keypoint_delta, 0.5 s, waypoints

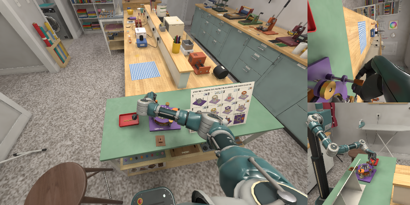R 13 607 507, 62 71 33, -43 -4 90, 4, tips 17 34 124, 16 59 124, 7 45 63, -10 43 56, -22 42 50. Base. Head -10 50. Camera 729, 0 77 64, 100 0 0

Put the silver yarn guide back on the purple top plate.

R490500494503500495497500505t500495500i500504500m500500499r500500500l500500500 B500500501 E500500
